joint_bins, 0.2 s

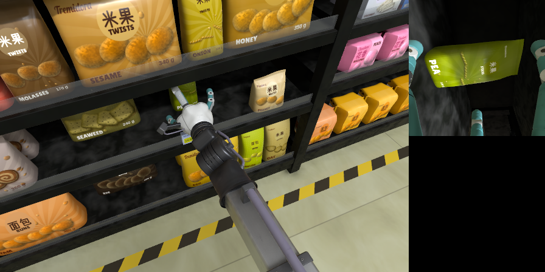R joints -48 129 130 -36 -4 74, 695 690 514, 70 71 -5, 47 -40 79, 142, tips 0 -82 146, 71 41 147, -71 41 146. Torso joints 48. Camera 198 373 1004, 59 31 -75, 41 -91 -6

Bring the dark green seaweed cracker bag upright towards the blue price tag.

128 128 128 201 130 54 254 128 128 128 128 128 128 128 128 128 128
